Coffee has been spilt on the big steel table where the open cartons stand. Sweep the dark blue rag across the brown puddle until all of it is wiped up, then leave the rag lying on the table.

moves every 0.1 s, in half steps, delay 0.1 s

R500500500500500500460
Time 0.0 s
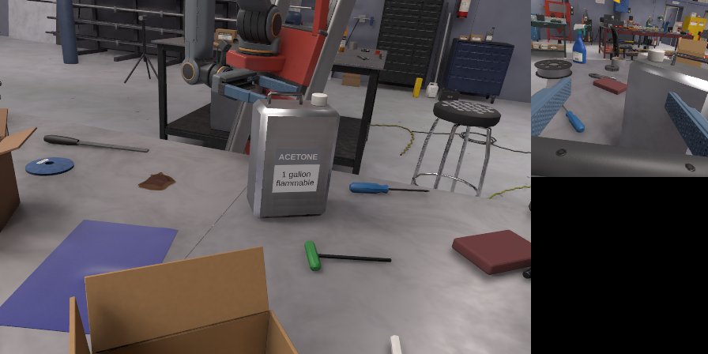C523 R517555499581506442441504419128e465445552

R494498498500500500460
R484498495502502502460
R466496487506506504460
R445494480510508508473
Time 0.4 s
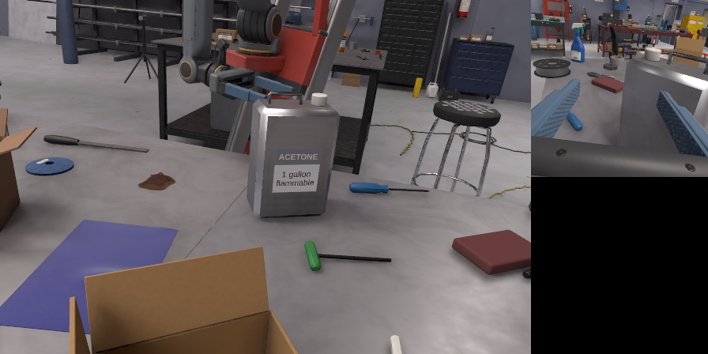C523 R514555498580508441440505420094e465445553

R425494472512508510500
R411492467514512510500
R403492463514514512500
R403492463516514513500
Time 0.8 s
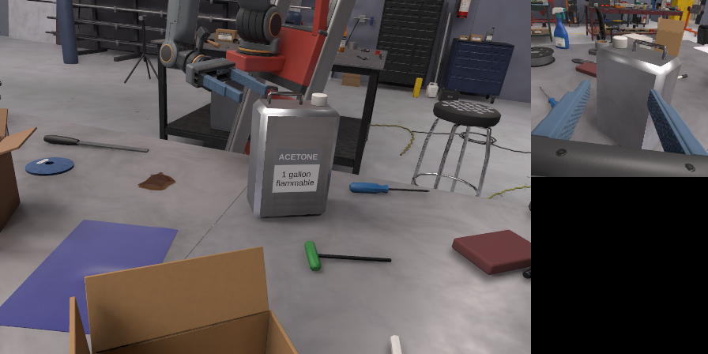C523 R496553491575519436434508425078e462439562

R402496453516514513500
R410504447516514511500
R416514435516514511500
R424520428516514513500
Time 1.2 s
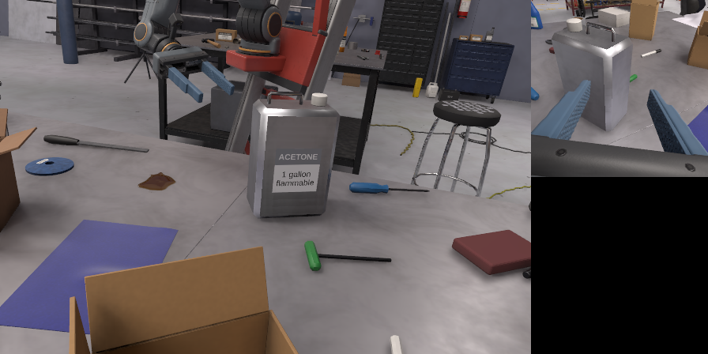C523 R475554480566534433426511433078e460436568

R431528424516514513500
R437532418519516515500
R445538416521518517500
R451540414519518517500
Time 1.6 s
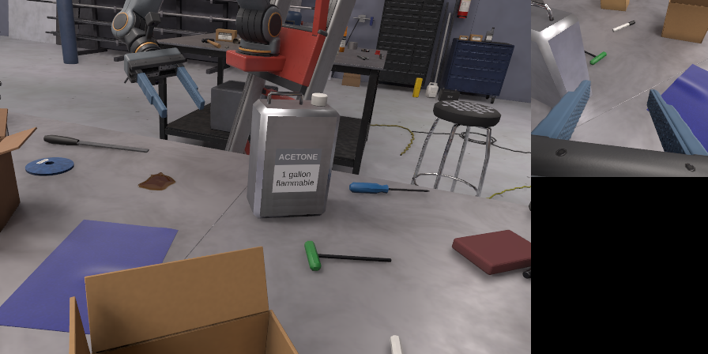C523 R461560463554550432419511443078e459439564

R457544411519518515500
R463546411518516513500
R467546411516514513500
R469548411514514514500
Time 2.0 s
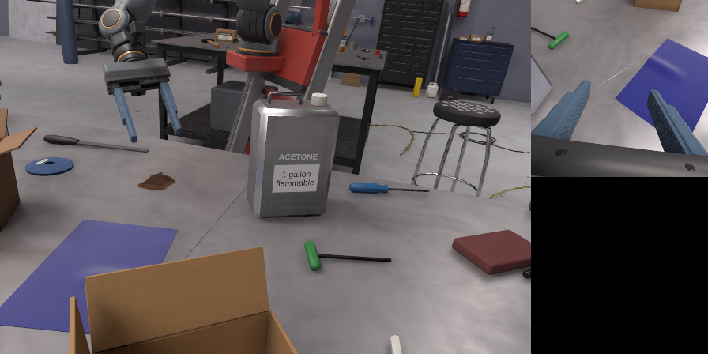C523 R451570443541564435412509454078e460446554

R471546413514514514500
R471548411516516513500
R473548411514514514500
R471548413514514514500
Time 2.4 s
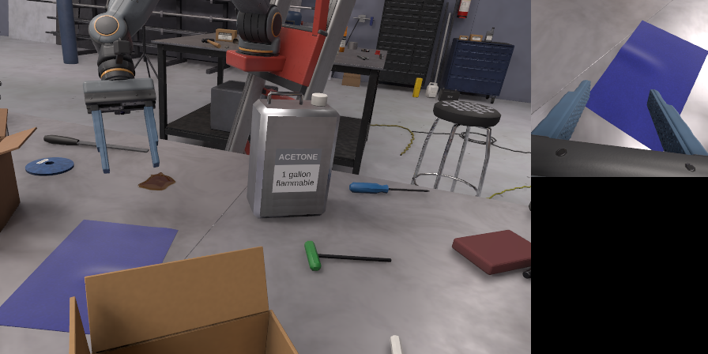C523 R444580424527576440407506465078e461458542

R473544419514512512500
R480536431510510510500
R484530448508508508500
R493520468504506506500
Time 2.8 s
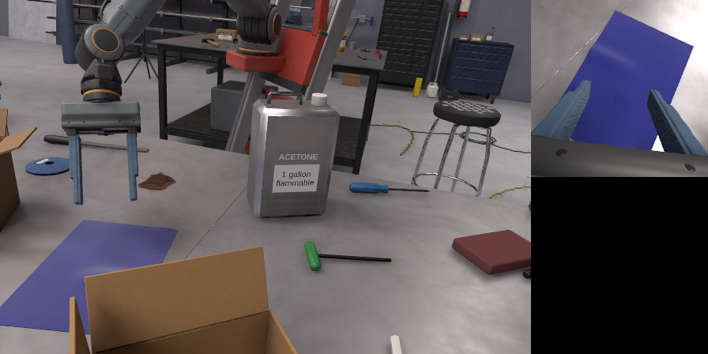C523 R438589407516583447404502473078e462475531

R497510482502504504500
hold
R500502500
hold
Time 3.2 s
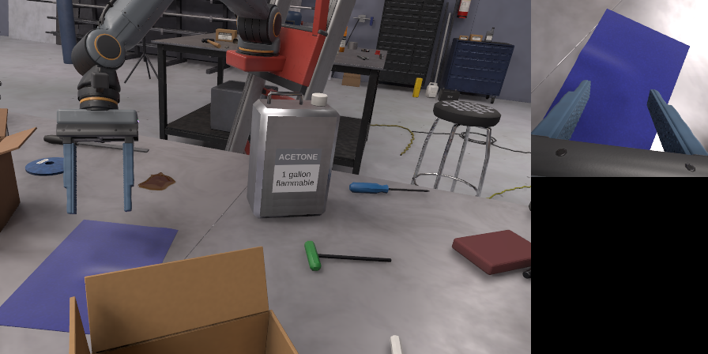C523 R437591404513584448403500475078e463481528

hold
R500506498
R502516496
R504534492
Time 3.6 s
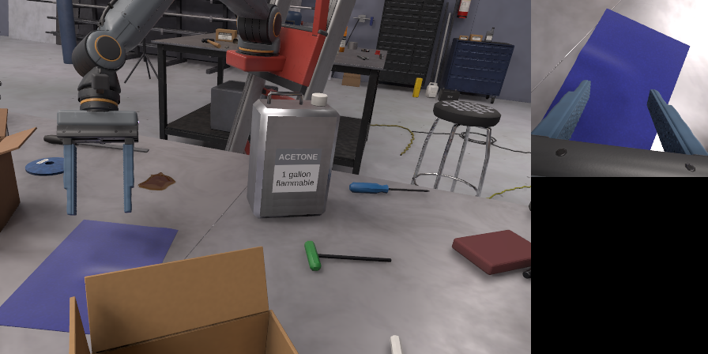C523 R437592403513584448403500475078e463481528

R506552488
R506562486
R506560486
R506550488
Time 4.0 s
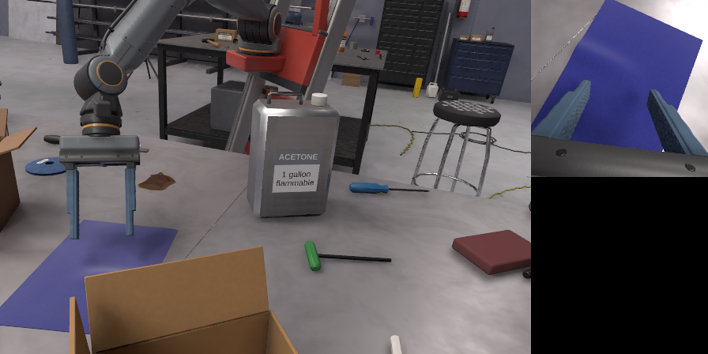C523 R439604401513584448403500475078e463490525

R504540492
R502528496
R500522498
R500514498
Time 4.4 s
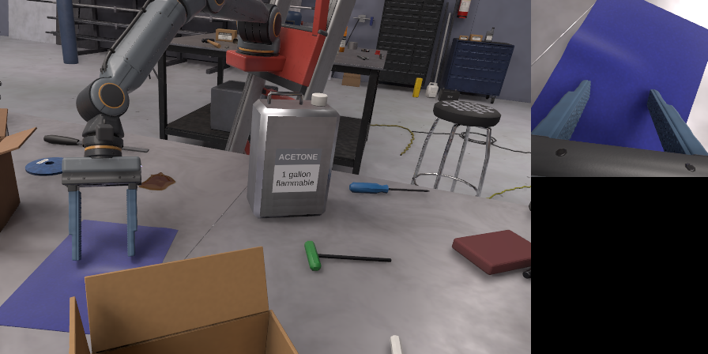C523 R439612399513584448403500475078e463498522

R500510500
hold
hold
R500512504500500500490
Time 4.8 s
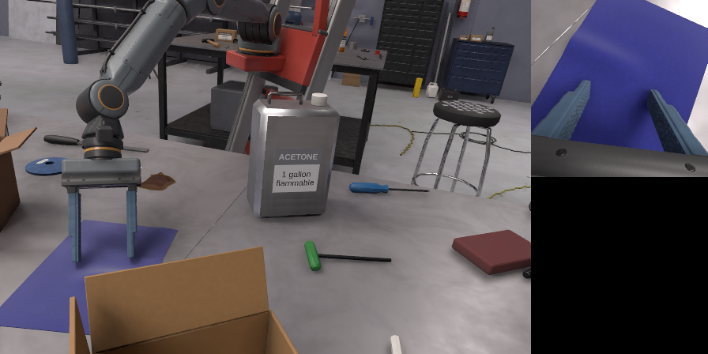C523 R439612399514584448403500475078e462499522

R500512506502500500490
R500512506502498502490
R500512508
R500512508502500500490
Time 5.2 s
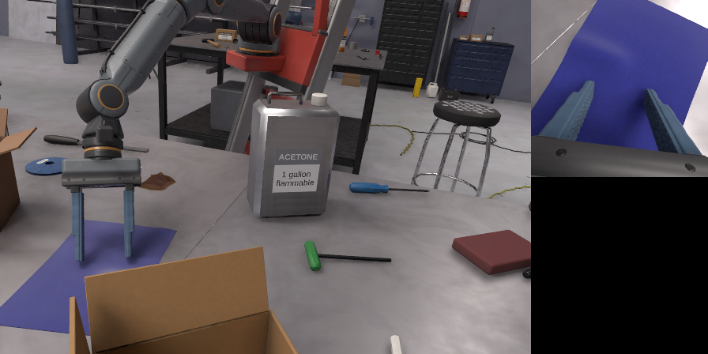C523 R439612399514584447403500474068e462499522

R500512508502500500490
R500512508502500500490
R500512510502500500490
R500512508502500502490
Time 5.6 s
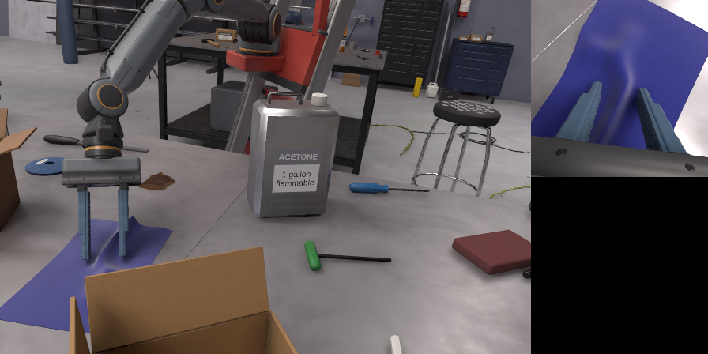C523 R439612400514584447403500474048e462498523

R500512510502500500490
R500512508502500500490
R500512510502500500490
R500512508502500500490
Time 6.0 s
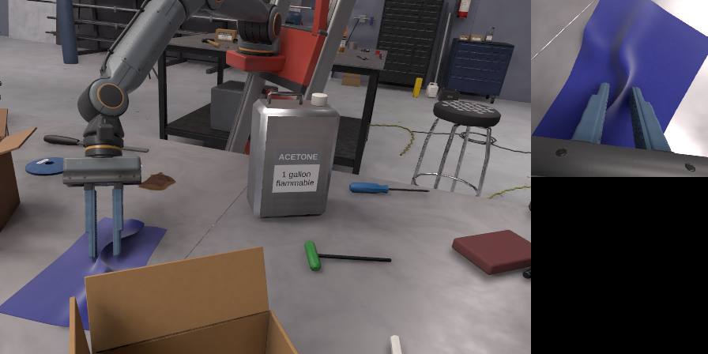C523 R439612401514584447403500475028e462496523

R500512508502500500490
R500512508502500500491
R500512510502500500491
R500512506502500500495
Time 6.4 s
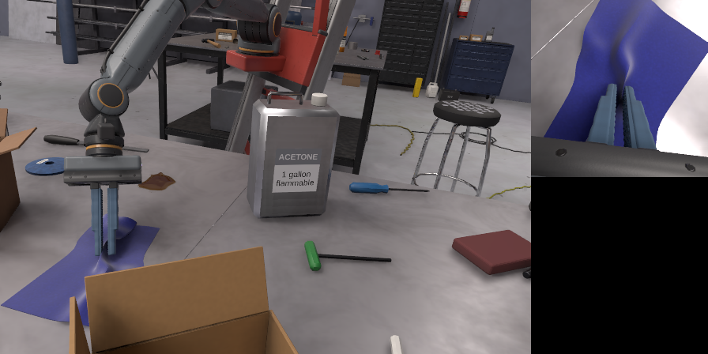C523 R439612402514584447403500475009e462495523

R500512506504500500495
hold
hold
hold
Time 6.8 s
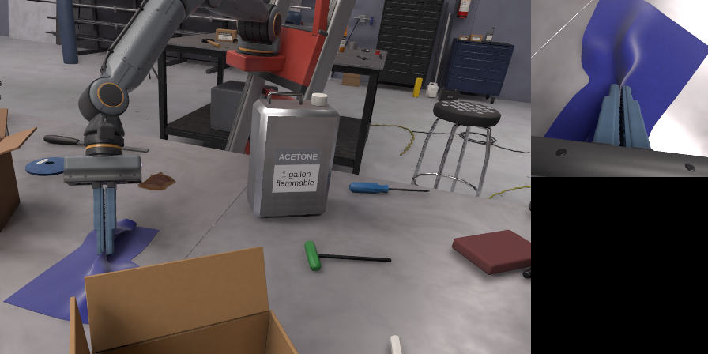C523 R439612403514584447403500475003e462495523

hold
R500510514
R499506530502502500500
R494502552504504500500
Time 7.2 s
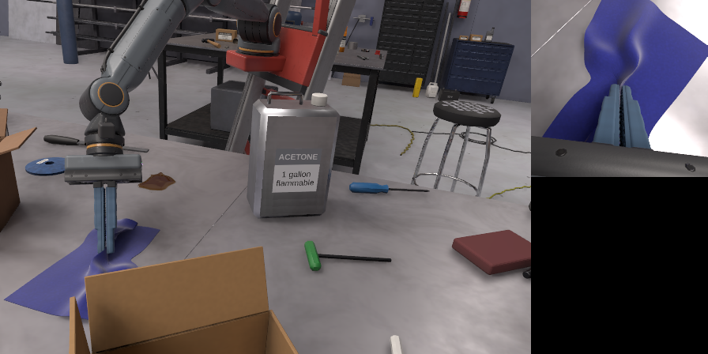C523 R438612404514584447403500475003e462494524

R490500570504506502500
R487500582504506502500
R487500586504506500500
R487500590504506500500
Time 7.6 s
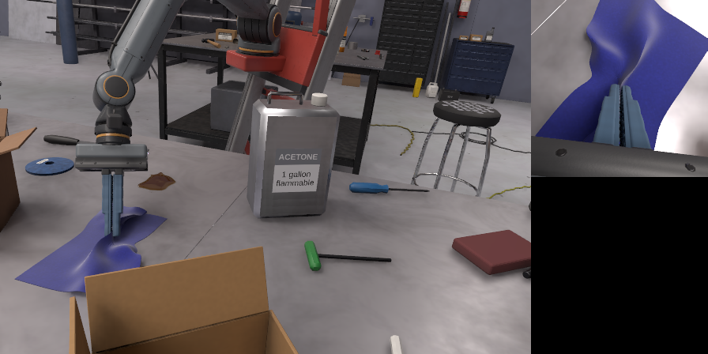C523 R436612420511585448402500479002e460482528

R487500592504506500500
R487502590504506500500
R487502588504506500500
R489502590504506500500
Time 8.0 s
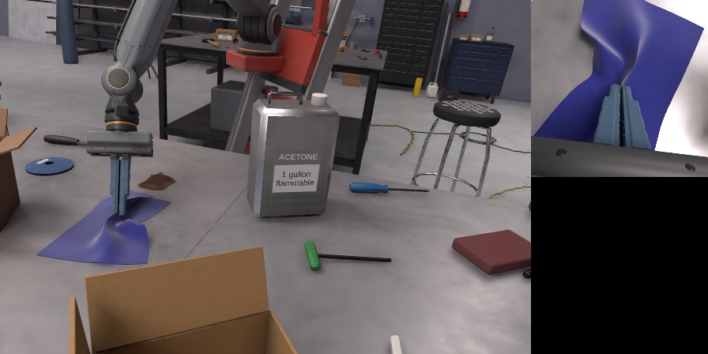C523 R433612439508586449401500484002e458470535

R489502590504506500500
R491502590502506500500
R495504588502506500500
R499504582504506500500
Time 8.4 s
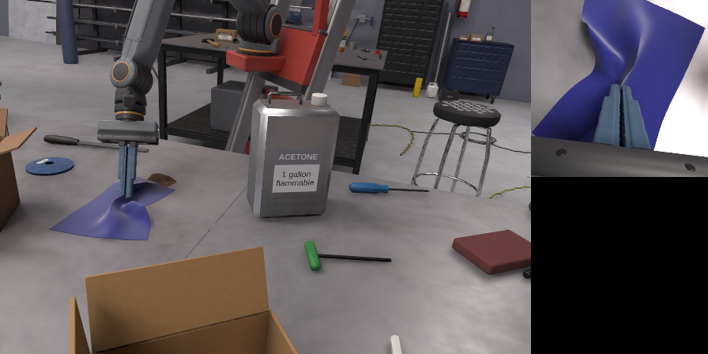C523 R431612459506586449401500489002e455461543

R502502576504504500500
R504502570504504500500
R508504562506504500500
R510504560
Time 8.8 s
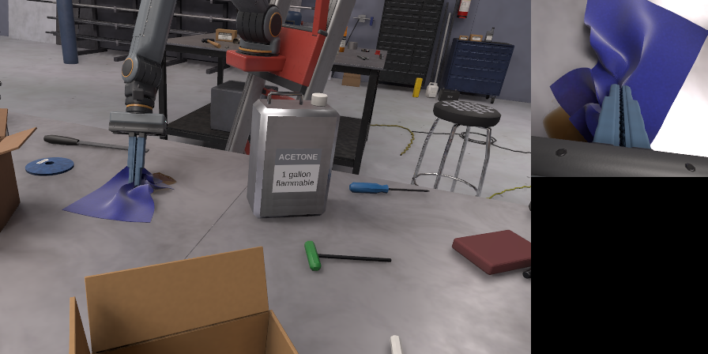C523 R431612475504587451400500493002e454455549

R512504562504502500500
R514504560504502500500
R516504558506502500500
R518504559506502500500
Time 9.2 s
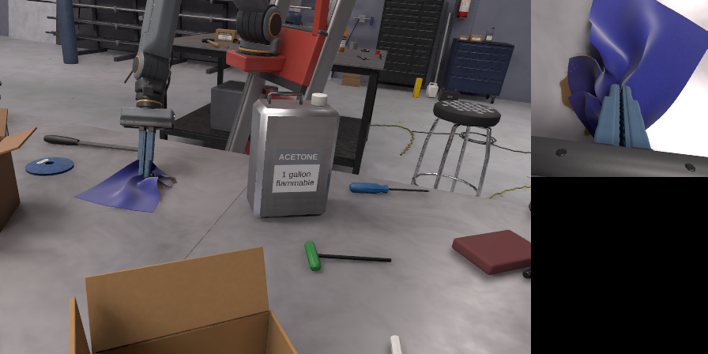C523 R433612488503588453400500495002e454450553

R518504559504502500500
R518504559504502500500
R520504559506504500500
R524504555506504500500
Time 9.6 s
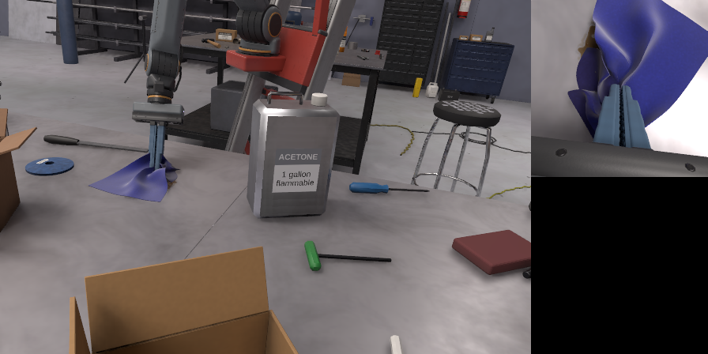C523 R437612501501589455400500497002e454446557

R530504553506502500500
R539504543504496500500
R549504528504488500500
R552504502504484500500
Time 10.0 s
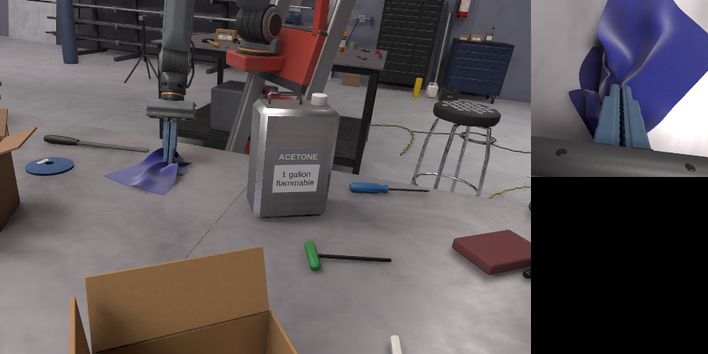C523 R444612512502590457400500496002e456443560

R547504476502486500500
R533504455500488500500
R516504441498492498500
R502504436496494498500
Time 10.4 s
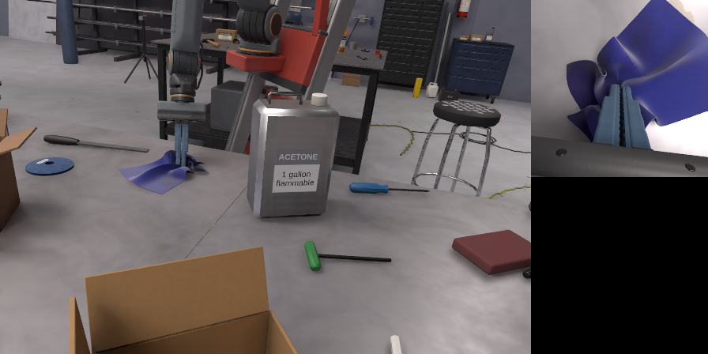C523 R453612506505591458401499486002e461443557

R492504436
R488502436496498498500
R486502436494498498500
R484502436
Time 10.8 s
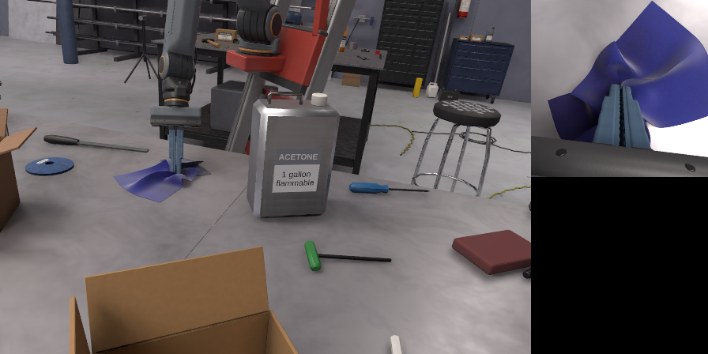C523 R451612493507590456401500484002e462446553

R484502436496498500500
R484502434494498500500
R486502436
R486502430496498500500
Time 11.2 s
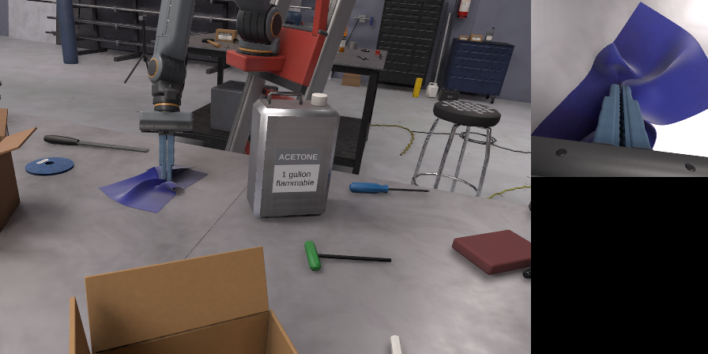C523 R448612480508588454401500483002e461450549

R486502426496498500500
R485502418496498500500
R485502410496498500500
R485500406496498500500
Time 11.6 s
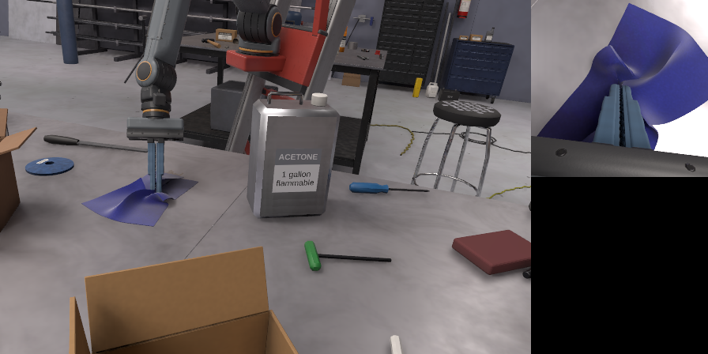C523 R445612464509587452402500481002e461455544

R485500406496498500500
R485500406496498500500
R487500406496498500500
R489500410496498500500
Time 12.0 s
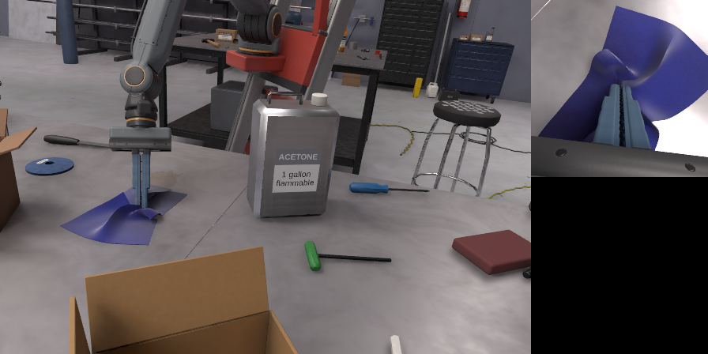C523 R442612444510587451402500480002e461464538

R489500420496498500500
R490500442
R493500464498498500500
R497500482
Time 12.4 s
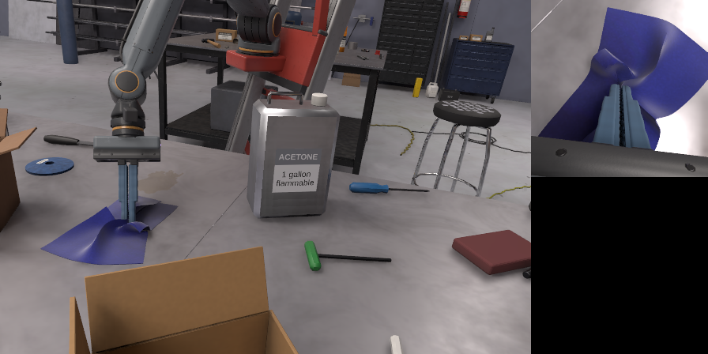C523 R440612430511586450402500478002e461472532

hold
hold
hold
R500498500500500500540
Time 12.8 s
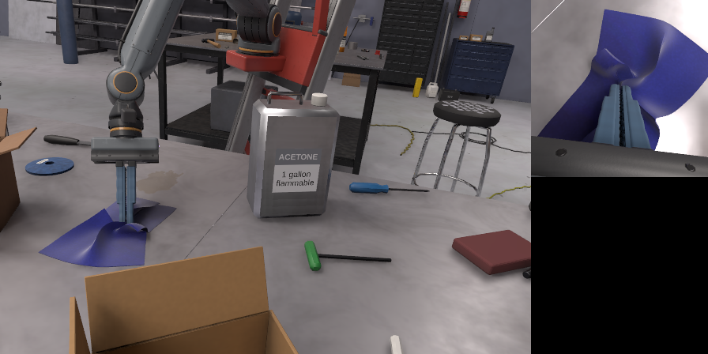C523 R440612428511586450403500478002e461474532

R500496500500500500540
R500494498500500500540
R500494498500500500540
R500494500500500500540
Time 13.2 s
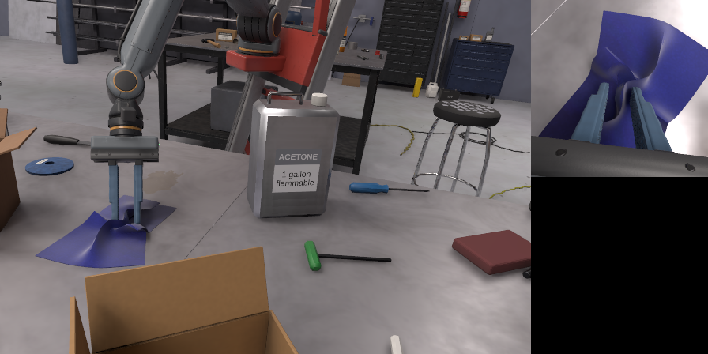C523 R440611428511586450403500478040e461473532

R500494502500500500535
R500492500
R500490500
R500478504
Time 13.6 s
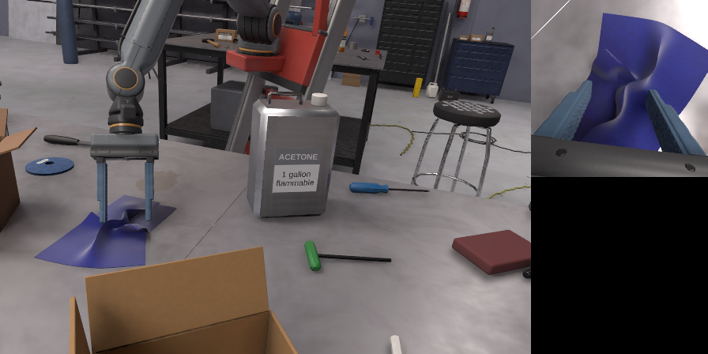C523 R440609428511586450403500478078e462473532

R498462508
R496440512
R497426516
R497422518
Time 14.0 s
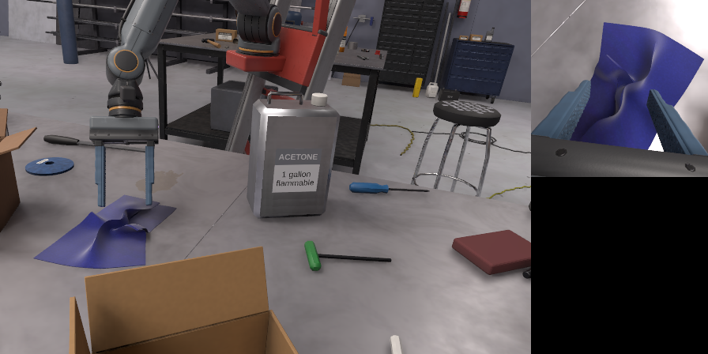C523 R440599430511586450403500478077e462466536

R497430516
R496448510500500500500
R498470506
R500488504
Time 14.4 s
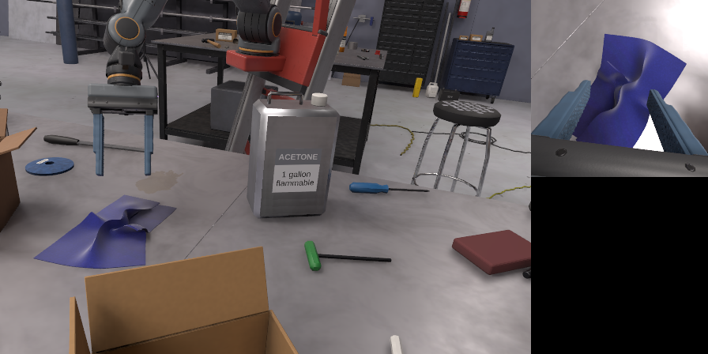C523 R439586433511586449402499478077e464456542

hold
hold
hold
hold
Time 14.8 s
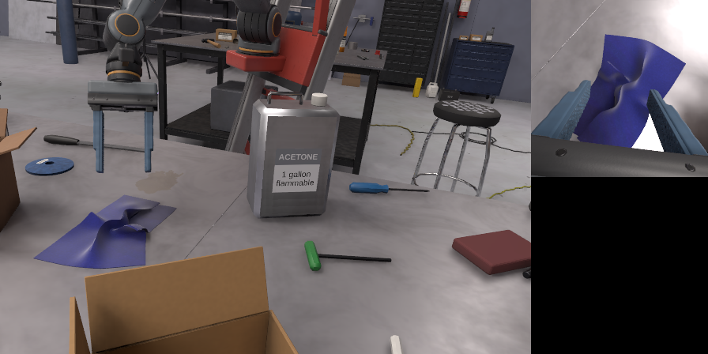C523 R439585433511586450402500478077e465455543

hold
hold
R500498500
hold
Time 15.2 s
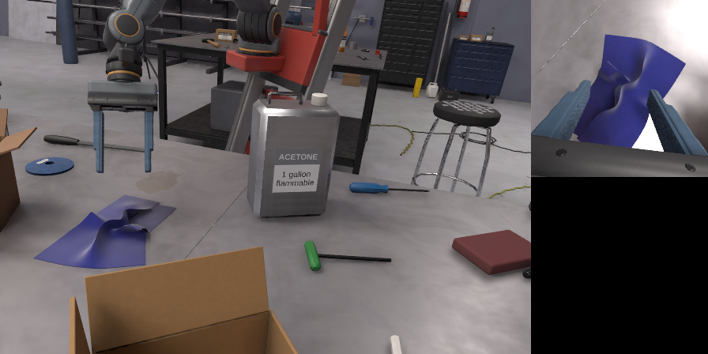C523 R439585433511586450402500478077e465455543

hold
hold
hold
hold
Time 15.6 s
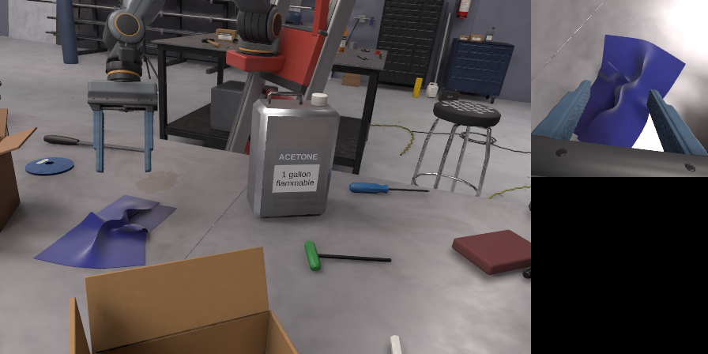C523 R439584433511586450402500478077e465455543

hold
hold
